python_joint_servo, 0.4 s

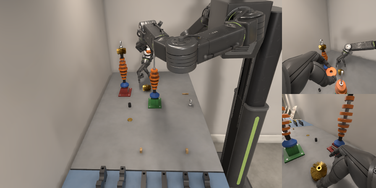R joints 22 48 -35 70 106 -57 -34, 480 -273 67, -29 50 -82, 87 50 -1, 51, tips 13 -4 104, 13 82 106, 6 37 62, -8 34 56, -18 33 50. L joints 81 38 -82 113 87 -46 45, 440 -42 345, -36 -43 -82, -76 65 0, 15, tips 13 -21 104, 12 -59 105, 5 -38 53, -8 -34 48, -18 -34 43. Torso joints 840. Base. Camera 412 975 663, 7 -87 -49, -100 -5 -4
right.servo_j([0.389, 0.836, -0.616, 1.229, 1.850, -0.992, -0.594])
right.gripper.move(0.051)
right.move_thumb(0.013, -0.004, 0.104)
right.move_index(0.013, 0.082, 0.106)
right.move_middle(0.006, 0.037, 0.062)
right.move_ring(-0.008, 0.034, 0.056)
right.move_little(-0.018, 0.033, 0.050)
left.servo_j([1.405, 0.665, -1.424, 1.973, 1.519, -0.808, 0.777])
left.gripper.move(0.015)
left.move_thumb(0.013, -0.021, 0.104)
left.move_index(0.012, -0.059, 0.105)
left.move_middle(0.005, -0.038, 0.053)
left.move_ring(-0.008, -0.034, 0.048)
left.move_little(-0.018, -0.034, 0.043)
torso.move(0.840)
base.move(0.000, 0.000, 0.000)

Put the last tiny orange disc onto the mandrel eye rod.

right.move_thumb(0.013, -0.005, 0.105)
right.move_ring(-0.008, 0.034, 0.055)
left.servo_j([1.407, 0.611, -1.445, 2.027, 1.401, -0.805, 0.929])
left.gripper.move(0.000)
left.move_thumb(0.014, -0.031, 0.102)
left.move_index(0.014, -0.048, 0.102)
left.move_ring(-0.008, -0.035, 0.047)
